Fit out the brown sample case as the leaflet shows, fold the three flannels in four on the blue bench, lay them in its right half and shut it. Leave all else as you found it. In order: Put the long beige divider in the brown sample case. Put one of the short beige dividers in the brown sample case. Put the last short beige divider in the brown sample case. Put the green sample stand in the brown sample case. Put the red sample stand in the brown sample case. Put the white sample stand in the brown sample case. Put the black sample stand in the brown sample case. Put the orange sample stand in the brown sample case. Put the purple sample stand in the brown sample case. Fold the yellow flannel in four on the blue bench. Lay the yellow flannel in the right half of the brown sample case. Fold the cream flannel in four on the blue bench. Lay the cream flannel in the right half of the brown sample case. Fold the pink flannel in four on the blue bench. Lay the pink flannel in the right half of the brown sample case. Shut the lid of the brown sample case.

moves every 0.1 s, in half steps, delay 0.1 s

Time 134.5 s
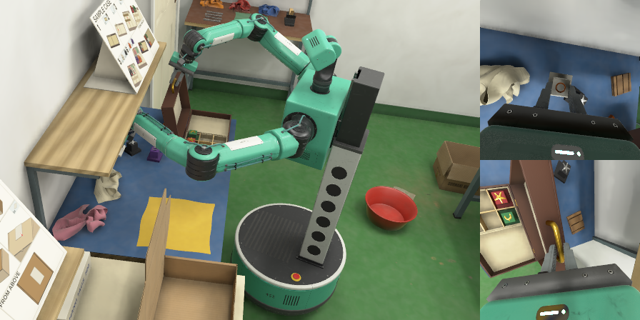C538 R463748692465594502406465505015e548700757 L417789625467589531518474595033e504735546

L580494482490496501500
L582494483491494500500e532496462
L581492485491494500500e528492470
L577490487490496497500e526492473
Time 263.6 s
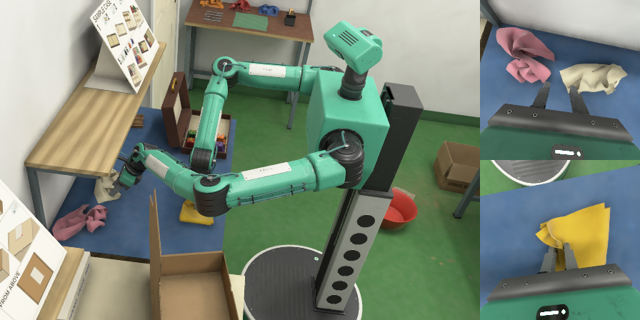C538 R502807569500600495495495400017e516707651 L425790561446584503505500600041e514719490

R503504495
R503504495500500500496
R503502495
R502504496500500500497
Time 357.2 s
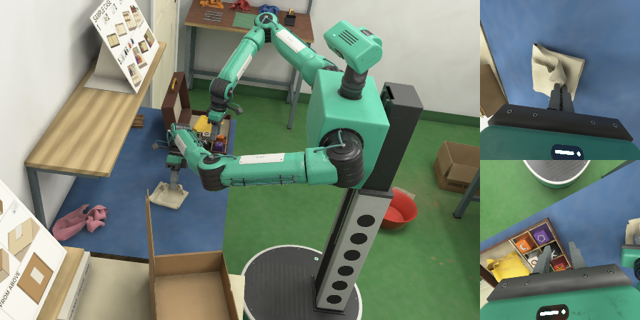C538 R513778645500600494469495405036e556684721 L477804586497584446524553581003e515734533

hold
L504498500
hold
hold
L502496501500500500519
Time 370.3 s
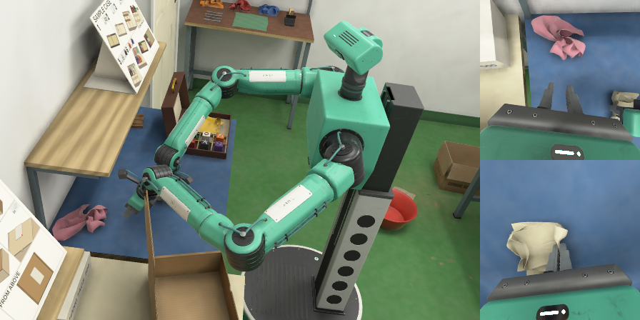C538 R472806573501600505475505403002e516710641 L446781525455588515531500595025e537727452

R504464514
R509454514
R510444519500498500500
R511442522
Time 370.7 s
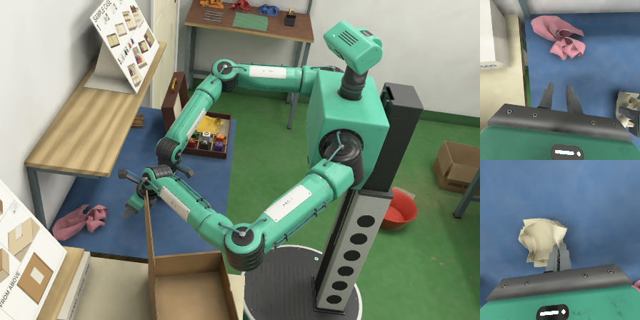C538 R473798576500600506475506403002e516704646 L446781525455588515531500595025e537727452

R511442526500498500500
R513442530500498500500
R514446533500496500500
R517448532
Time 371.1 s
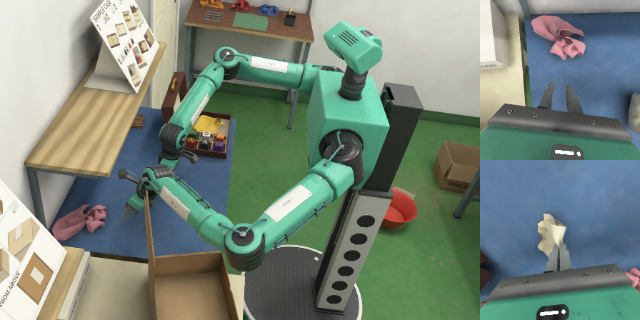C538 R475787581500600506477505403002e516697652 L446781525455588515531500595025e537727452

R519450533500496500500
R520452535
R522454539501496498500e511468538
R524456540e513470539
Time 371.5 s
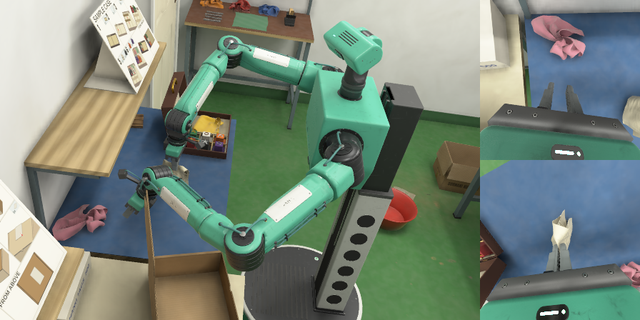C538 R479777588499600506479506402002e518689661 L446781525455588515531500595025e537727452

R525460538500496500500e515472540
R524464536e514478537
R520472531e512484529
R514480524501498498500e509490521
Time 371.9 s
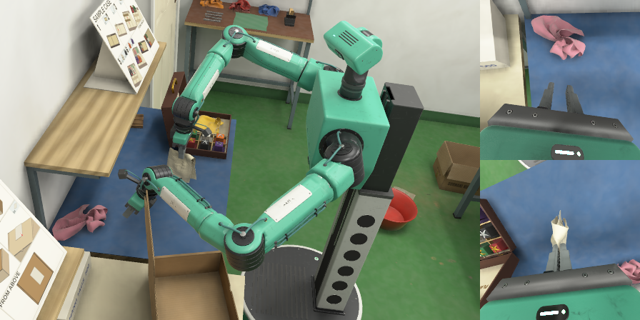C538 R484768596499600506482506402002e522681672 L446781525455588515531500595025e537726452

R510490515
hold
hold
hold
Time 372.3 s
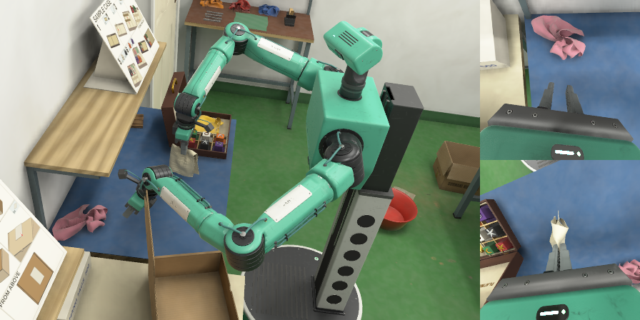C538 R485767598500600506483506402002e523680673 L446781525455588515531500595025e537727452

hold
hold
hold
hold
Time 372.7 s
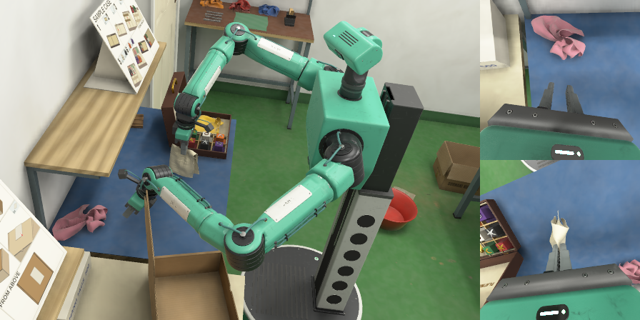C538 R485767598500600506483506402002e523680673 L446781525455588515531500595025e537727452

hold
hold
hold
hold
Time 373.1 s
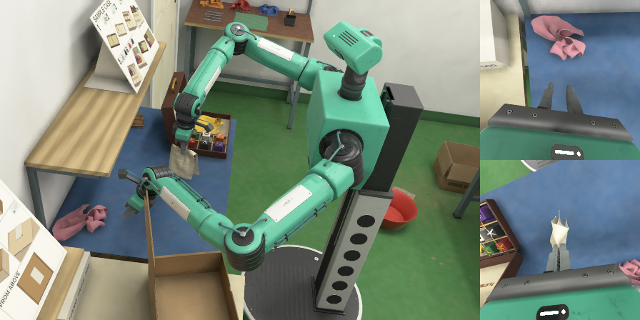C538 R485767598500600506483506402002e523680673 L446781525455588515531500595025e537727452

hold
hold
hold
hold
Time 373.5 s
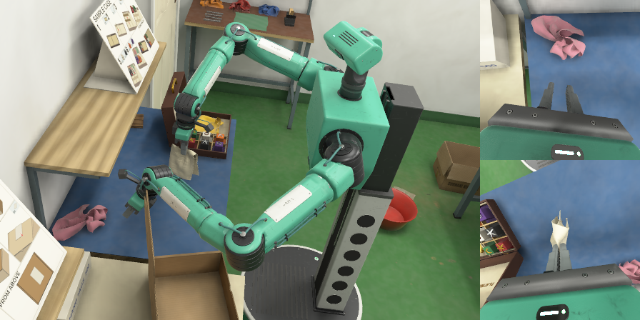C538 R485767598500600506483506402002e523680673 L446781525455588515531500595025e537727452

hold
R509494514 L503498506500498500497
R514490525 L504500509
R521488541497498501500 L503502515501498503500
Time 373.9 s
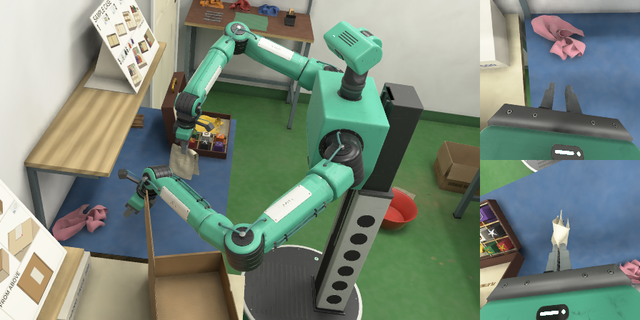C538 R486766599500600506483506402002e523680674 L446781526455588514530500595022e537727452

R524486552498496499500 L501502519501496503500
R527484560 L502502522501494503500
R528482563500496500500 L501502519501494503500
R527484564500496500500e533488556 L501504519501494503500
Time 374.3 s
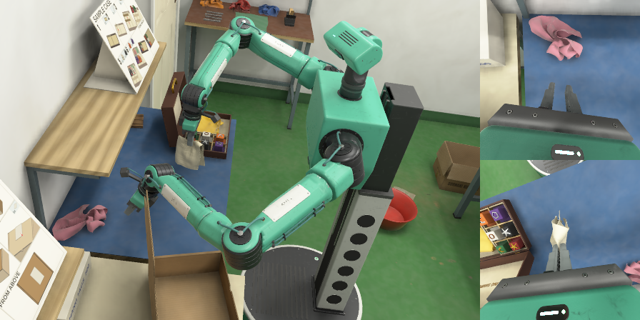C538 R490764610500600505485505401002e528678685 L446782529453587514527500596022e536728454

R526488566500496500500e536488556 L500504521
R523492567 L500504521499496502500
R520496568499496497500 L499504518501494503500
R518498569 L498506517501494503500
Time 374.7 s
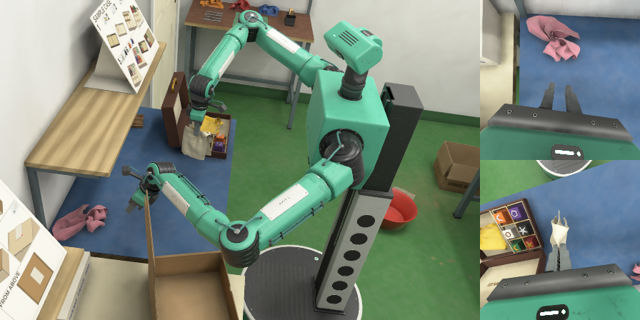C538 R495762624500600505487505401002e536676698 L445783533452587512524500597022e534730457

R516500568500496500500 L498506517501494503500
R516500568 L498506517501494503500
R517498570502496501500e543502546 L497506514
R517498570e542502541 L495506513499496502500
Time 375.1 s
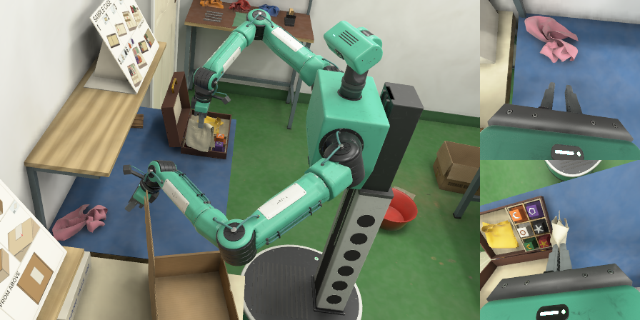C538 R499762641500600505491505401002e548678712 L444785537450586510519500598022e532732460

R515498569501498498500e543506542 L495506513501496503500
R515500569501498498500 L495506513501496503500
R513498568500496500500 L495508513
R513498568500496500500 L493506512499496502500
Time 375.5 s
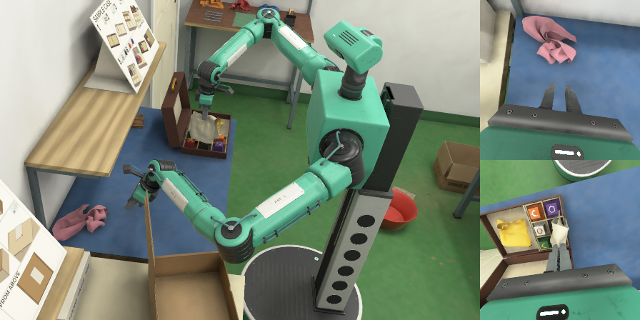C538 R501762654500600505492505400002e556679719 L443787540448585509517500599022e531733463

R513498568 L494508511501496503500
R513500568503498499500e545508531 L493508512501496503500
R513500568e541504525 L493508512
R510500569 L492508511500496500500
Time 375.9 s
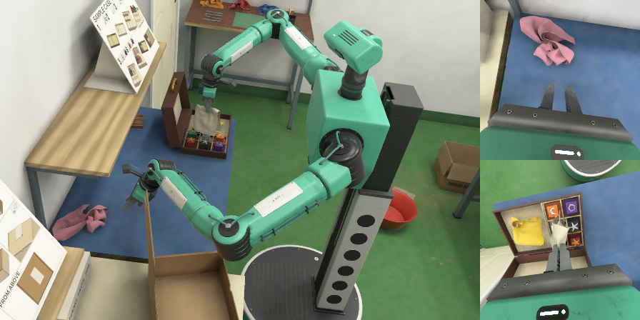C538 R504762671501600505494505400002e569682729 L441789543447584508514500599022e529735467

R510502571504500500500 L492510511501496503500
R508506570 L491510513501496503500
R509508568504500500500 L490510510501496503500
R506508569e533526518 L488508509
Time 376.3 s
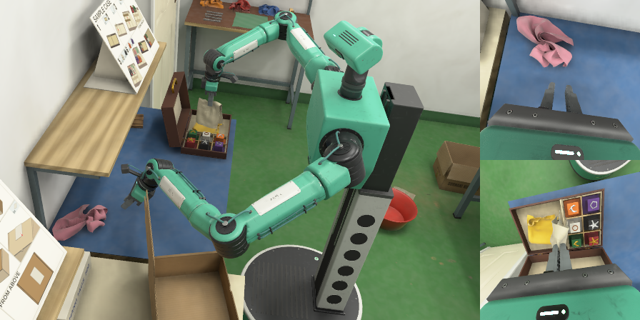C538 R505764686500600507495507400002e579685734 L438792546445584506511500599022e527737470

R506510569503500499500e532532517 L490510510499496502500
R507512567504500500500e529522513 L489510508499496502500
R508512566 L488510509501496503500
R506514565504500500500 L486510509
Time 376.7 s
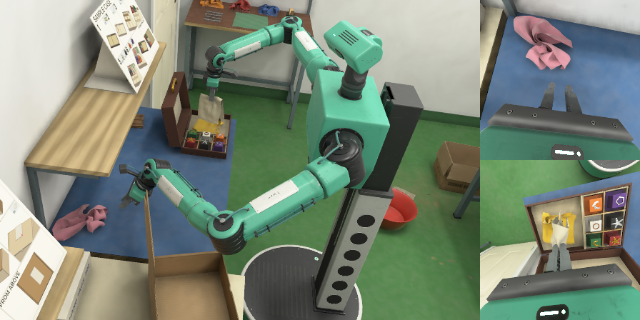C538 R506767701500600509495509401002e586691738 L435794548444583505508500600022e526738474

R505518562504500500500 L487510507501496503500
R505524557504500500500 L486510504
R505526550504500500500 L487508507501498503500
R506524540504500500500 L489506503e491498516
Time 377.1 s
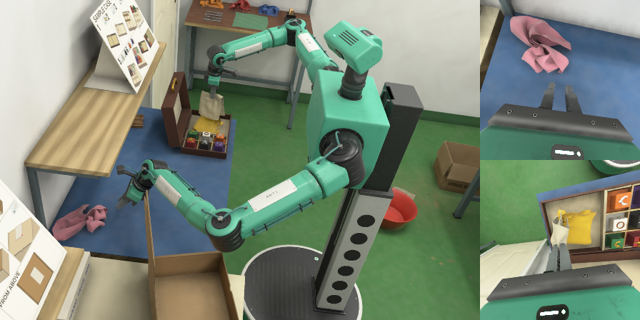C538 R506771713501599511494511401002e590693739 L433797549443582504506500600022e525740477

R504518527 L495504502500498500500
R502508513 L498500499
hold
hold
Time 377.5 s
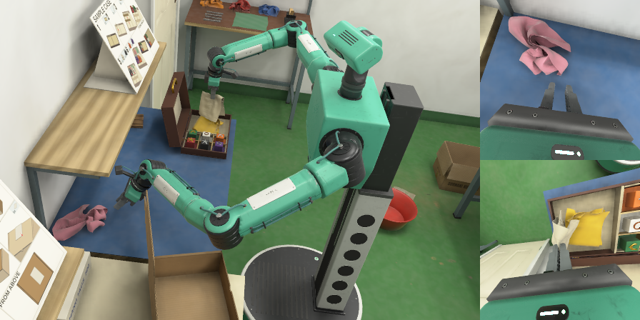C538 R506775718501599513495513401002e591695739 L431798550443582503505500600022e524739479

hold
hold
L502500496
R503496495
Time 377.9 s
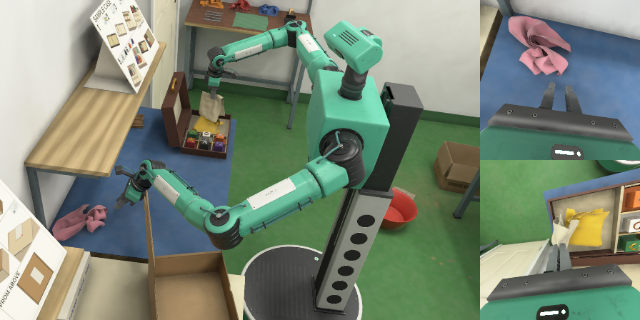C538 R506775718501599513494513401002e591695739 L431798550443582503505500600022e524739479

hold
L502498496
hold
hold
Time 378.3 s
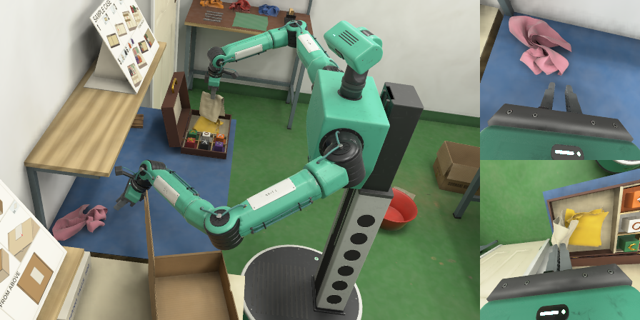C538 R507774718501599513494513401002e591694739 L431798550443582503505500600022e524739479

hold
hold
hold
hold
R500490500503500499500
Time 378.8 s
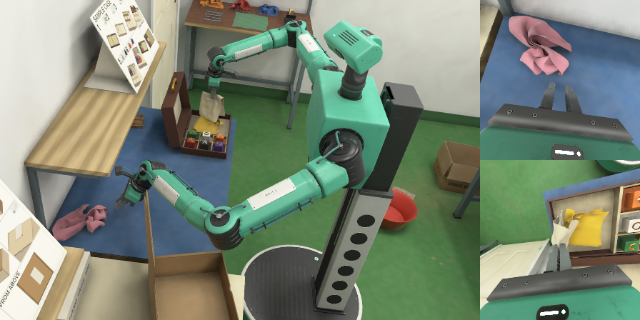C538 R507775718501599513494513401002e591694739 L431798550443582503505500600022e524739479

R499480502504500500500
R497476501504500500500
R499476502504498500500
R498476504504498500500
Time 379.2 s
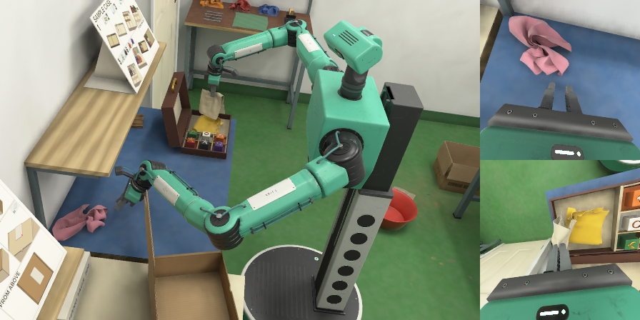C538 R506771718501599516495516401002e591694739 L431798550443582503505500600022e524739479

R498476504504500500500
R500484500
hold
hold
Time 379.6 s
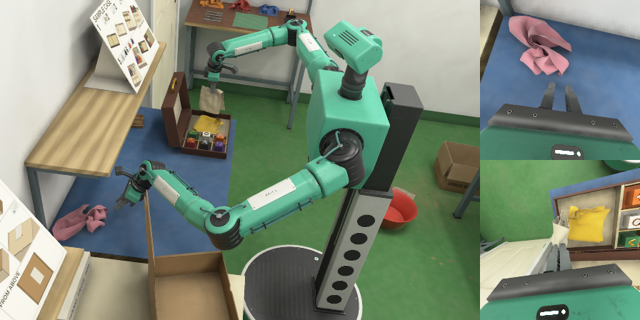C538 R506768719501598518495518402002e591693739 L431798550443582503505500600022e524739479

R501498498
hold
hold
hold
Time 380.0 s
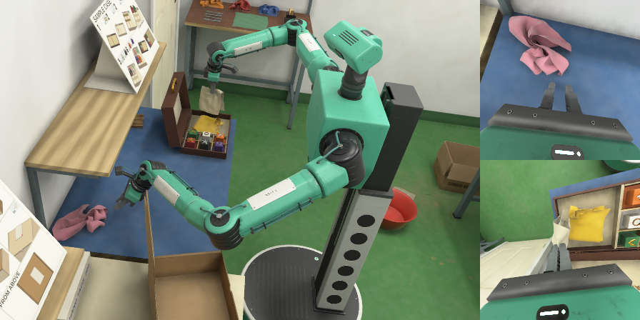C538 R505768719501598518495518402002e591693739 L431798550443582503505500600022e524739479

hold
hold
hold
hold
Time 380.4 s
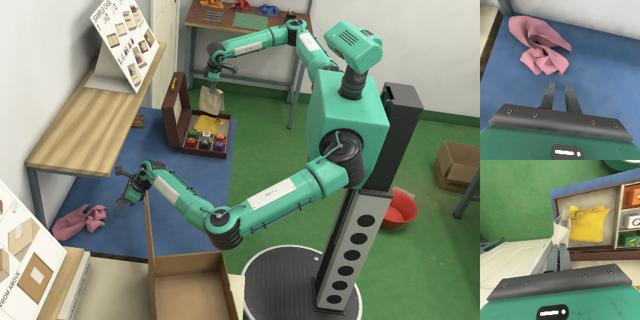C538 R505768719501598518495518402002e591693739 L431798550443582503505500600022e524739479

hold
hold
hold
hold
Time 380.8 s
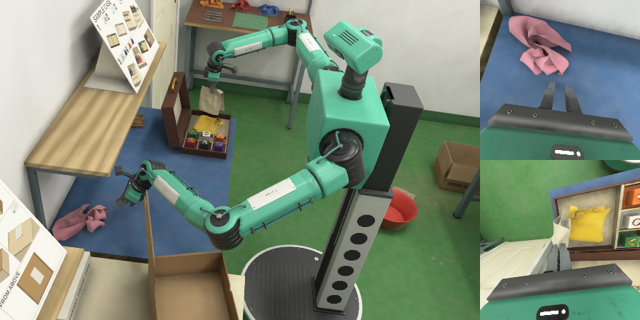C538 R505768719501598518495518402002e591693739 L431798550443582503505500600022e524739479

hold
hold
hold
hold
hold
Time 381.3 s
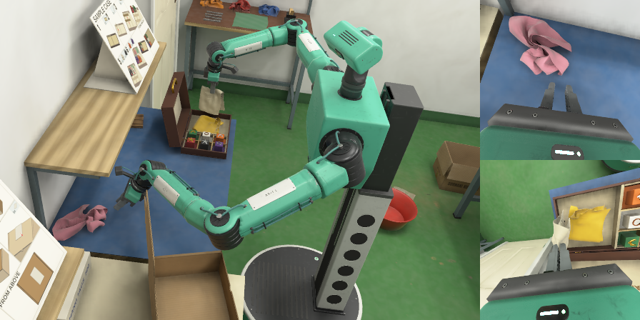C538 R505768719501598518495518402002e591693739 L431798550443582503505500600022e524739479

hold
R501504498e490494497
R501510498e488492496
R502516496
R501522494503500499500
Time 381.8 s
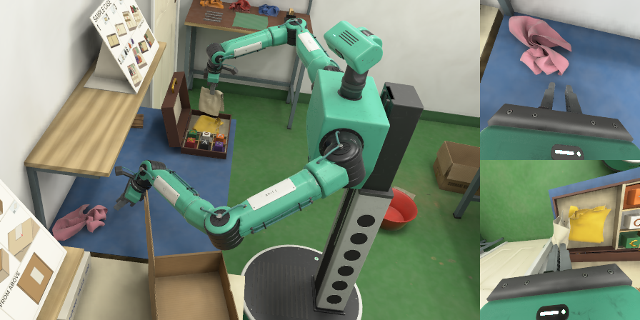C538 R505770719501598518495518402002e590692739 L431798550443582503505500600022e524740479

R501526494 L501496498
R500526491503500499500
R501524485504500500500
R501522480
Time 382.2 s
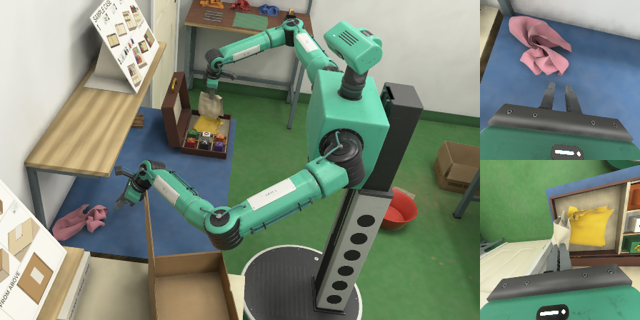C538 R505776718502598520495520402002e588693738 L431798550443582503505500600022e524740479

R501520478504500500500
R501520478504500500500e476518494
R499520477506498501500
R503522477506500501500
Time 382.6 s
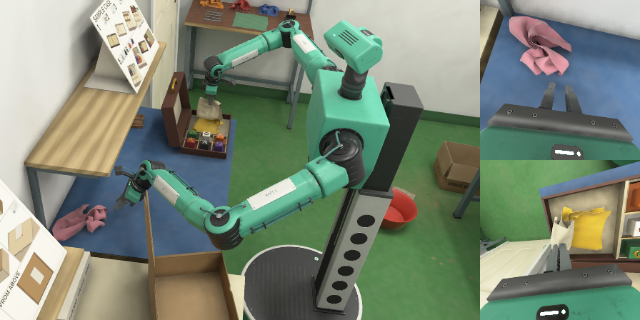C538 R505781713502597523495523403002e584695737 L431798550443582503505500600022e524739479

R502520476507500499500
R501520478507500499500
R501520478
R501518478504500500500
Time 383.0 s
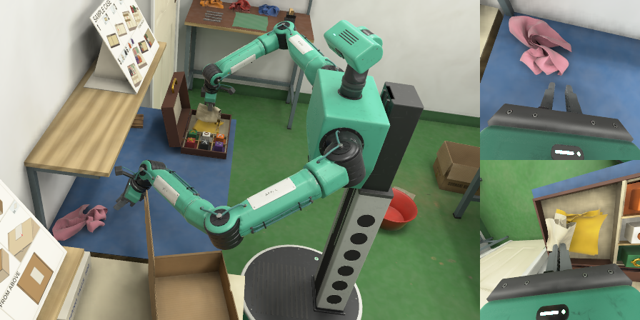C538 R505786709502596528495528404002e579696736 L431798550443582503505500600022e524739479

R501520478507500499500
R501520478507500499500
R501520478504500500500
R501520478504500500500
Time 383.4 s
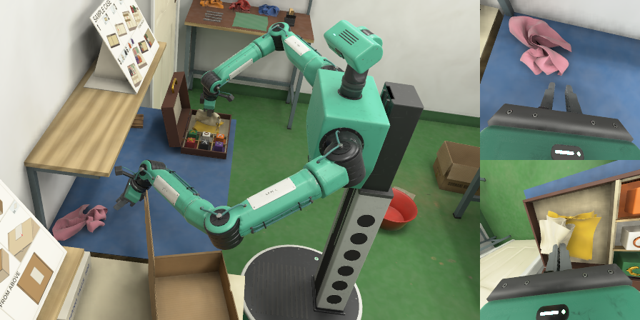C538 R504791704502595532495532405002e573698733 L431798550443582503505500600022e524739479

R502520479504500500500
R501520478504500500500
R501520478504500500500
R501516480504498500500
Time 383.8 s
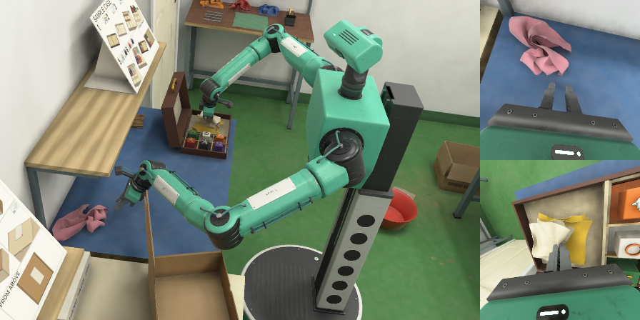C538 R504796699502594535495535407002e567700730 L431798550443582503505500600022e524739479

R501512485504500500500e474500486 Le499502502
R502508488
R499502493502500501500
hold
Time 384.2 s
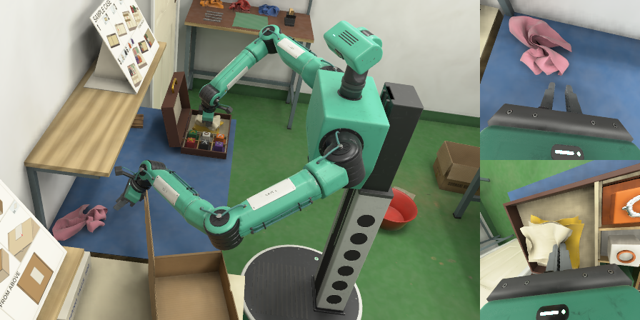C538 R504799697502593537495537407002e564700728 L431798550443582503505500600022e524739479

hold
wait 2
R503500495
R502502492
R501504489
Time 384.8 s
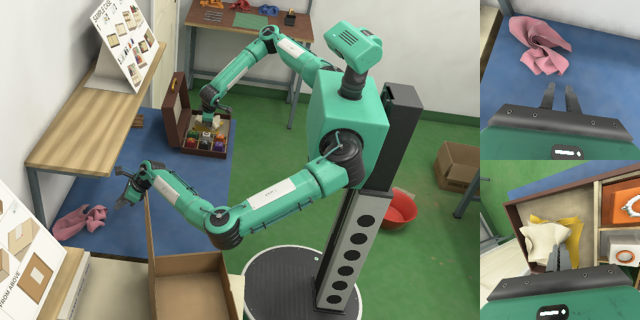C538 R504799697502593537495537407002e564700728 L431798550443582503505500600022e524739479

R500502491
R501500494
hold
hold
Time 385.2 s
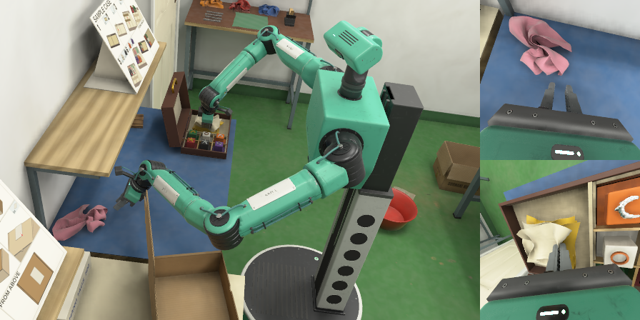C538 R504800695502593537495537407002e563700727 L431798550443582503505500600022e524739479

R503498499
hold
hold
R502498501
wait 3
R502496496500500500515
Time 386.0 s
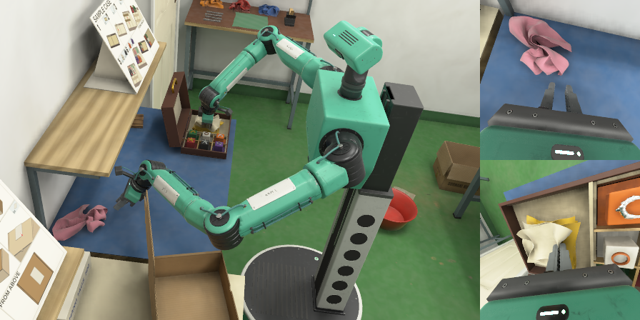C538 R504800696502593537495537407002e563700727 L431798550443582503505500600022e524739479

R502494496
R501494494
R501494494
R503494495
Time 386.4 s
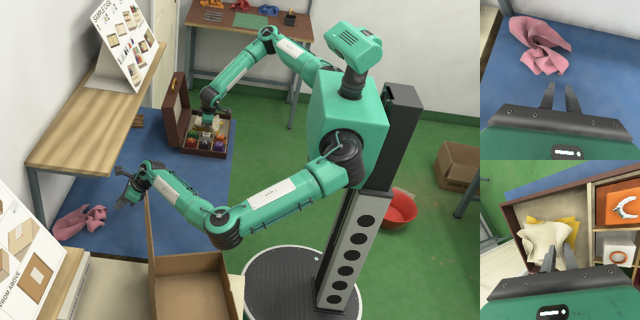C538 R504799695502593537495537407017e563700727 L431798550443582503505500600022e524739479

hold
hold
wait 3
R500500496497500501500
R499500493493500501500
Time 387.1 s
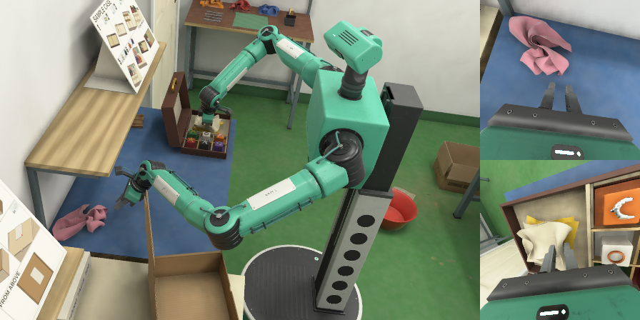C538 R504799694502593537495537407017e563700727 L431798550443582503505500600022e524739479

R499500488488500501500
R499502486486500501500
R501502482483500502500
R500502479481500501500
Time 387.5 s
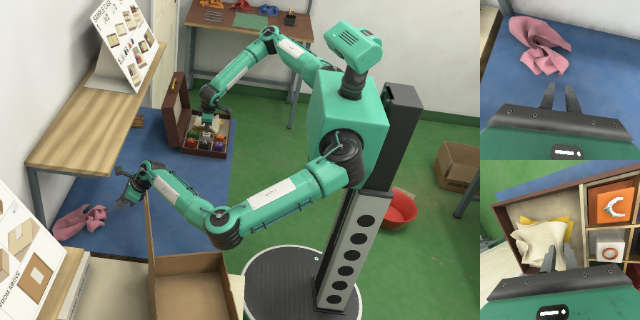C538 R503800692501596528495528404017e564701728 L431798550443582503505500600022e524739479

R501502480481500501500
R501498482481500501500
R501480485484500500500
R501462489486500501500
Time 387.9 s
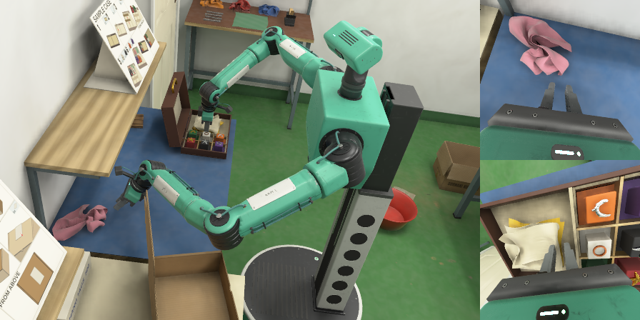C538 R503799688501599514495514401017e569701731 L431798550443582503505500600022e524739479

R503450495
R504448497496500500500
R503448499496500500500
R504450502496500500500
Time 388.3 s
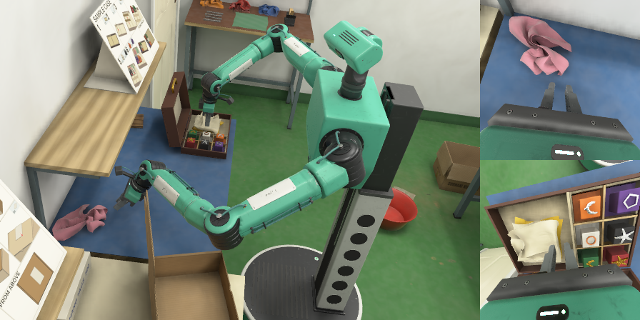C538 R504788687500600508495508400017e574699733 L431798550443582503505500600022e524739479

R504452505e512482504
R504456505497502501500
R504462505497500501500
R505472503498500499500
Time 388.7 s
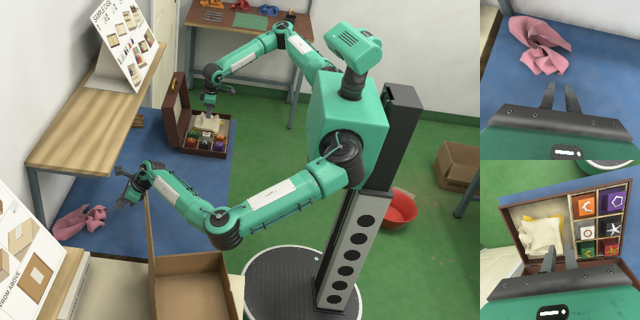C538 R504779689500600506495506400017e578696735 L431798550443582503505500600022e524740479

R504486500
R501494498
hold
hold
